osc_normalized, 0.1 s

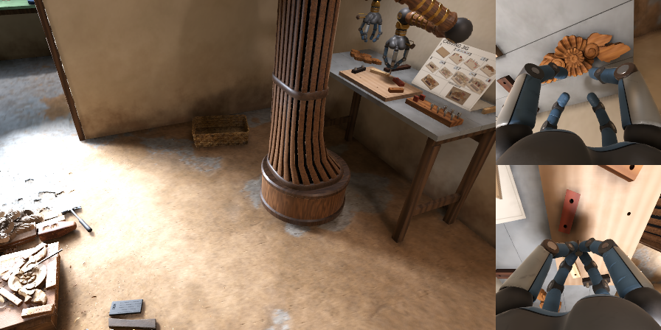R 500 -31 118, 0 -1 -100, -71 70 0, 11, tips 0 -14 179, 15 0 179, 0 16 179, -16 0 178. L 687 435 142, 0 0 -100, -44 90 0, 62, tips 0 41 179, 41 0 179, 0 -41 179, -41 0 178. Base. Camera -1059 -1568 808, 31 75 -58, 93 -37 1

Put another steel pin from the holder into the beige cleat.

[0.010, 0.146, -0.003, 0.000, 0.000, 0.000, 1.00, 0.000, 0.000, 0.000, 0.000, 0.000, 0.000, 0.000, 0.000, 0.000, 0.000, 0.000, 0.000, 0.000, 0.000, 0.000, 0.000, 0.000, 0.000, 0.36, 0.000, 0.000, 0.000, 0.000, 0.000, 0.000, 0.000, 0.000, 0.000, 0.000, 0.000, 0.000, 0.000, 0.000, 0.000]
